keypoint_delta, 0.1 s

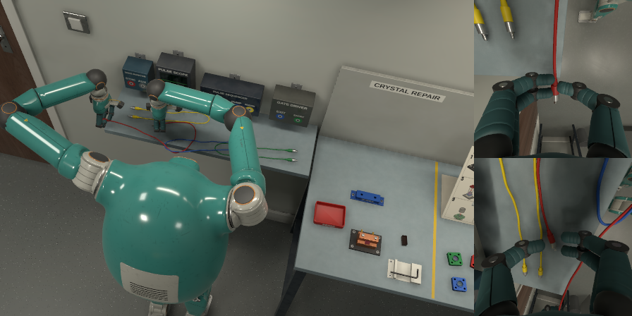R -195 1617 1155, -1 99 14, 2 14 -99, 22, tips 0 -20 130, 12 19 130, -12 19 130. L -400 1612 1149, -1 100 -1, -23 -1 -97, 3, tips 0 14 130, 12 -6 131, -12 -7 131. Base. Camera 1650, 5 85 53, 100 -6 0

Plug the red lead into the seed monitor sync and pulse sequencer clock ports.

R500500502492499503500501495t500500500i500500501m500500501 L500500500501500504499500496t500475481i500521485m500521485 B500500500
